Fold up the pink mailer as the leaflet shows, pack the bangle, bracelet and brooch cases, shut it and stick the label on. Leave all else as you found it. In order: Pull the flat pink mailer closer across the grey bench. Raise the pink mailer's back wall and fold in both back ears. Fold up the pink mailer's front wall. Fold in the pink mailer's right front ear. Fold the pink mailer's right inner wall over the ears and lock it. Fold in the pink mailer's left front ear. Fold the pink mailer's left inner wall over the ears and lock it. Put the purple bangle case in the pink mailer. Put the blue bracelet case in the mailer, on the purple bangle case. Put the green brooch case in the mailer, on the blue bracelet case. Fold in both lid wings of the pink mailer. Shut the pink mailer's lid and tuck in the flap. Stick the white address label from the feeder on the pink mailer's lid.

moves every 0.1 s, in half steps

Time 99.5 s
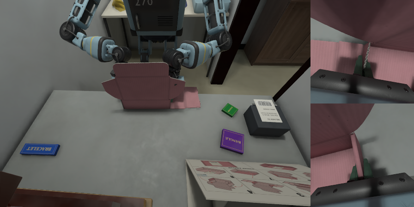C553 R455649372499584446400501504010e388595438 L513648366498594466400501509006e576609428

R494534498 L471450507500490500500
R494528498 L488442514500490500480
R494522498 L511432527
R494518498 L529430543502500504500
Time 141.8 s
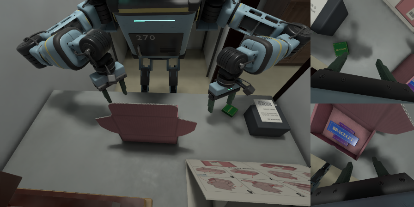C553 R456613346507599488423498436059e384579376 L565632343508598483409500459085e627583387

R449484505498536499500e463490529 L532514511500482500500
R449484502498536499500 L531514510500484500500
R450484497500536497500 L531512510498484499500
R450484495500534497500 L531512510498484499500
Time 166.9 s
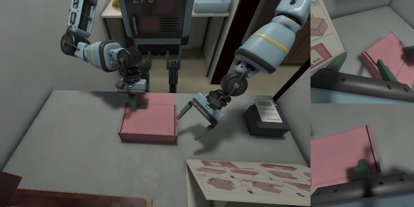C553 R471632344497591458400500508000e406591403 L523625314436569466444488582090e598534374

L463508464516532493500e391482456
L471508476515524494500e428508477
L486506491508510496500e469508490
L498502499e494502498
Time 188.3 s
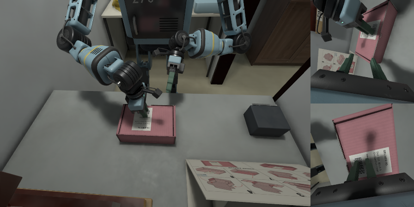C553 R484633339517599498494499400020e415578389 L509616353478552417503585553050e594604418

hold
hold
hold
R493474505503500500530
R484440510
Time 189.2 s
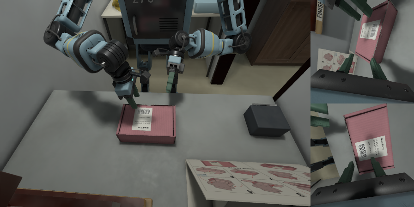C553 R474617345517598498494499400050e403574391 L509616353478552417503585553050e594604418

R468470520
R489490507502500501500
hold
hold
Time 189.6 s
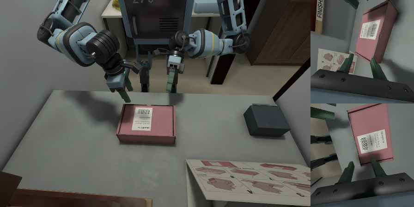C553 R470613347517599498494499400050e398572392 L509616353478552417503585553050e594604418

hold
hold
hold
hold
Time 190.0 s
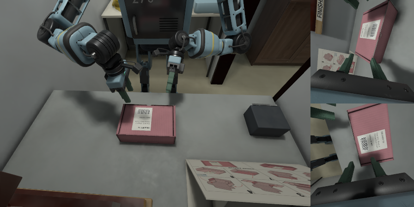C553 R470613347517599499494500400050e399572392 L509616353478552417503585553050e594604418

hold
hold
hold
hold
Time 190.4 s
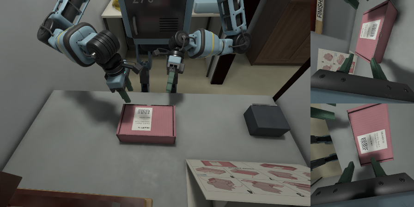C553 R470613347517599499494500400050e399572392 L509616353478552417503585553050e594604418

done
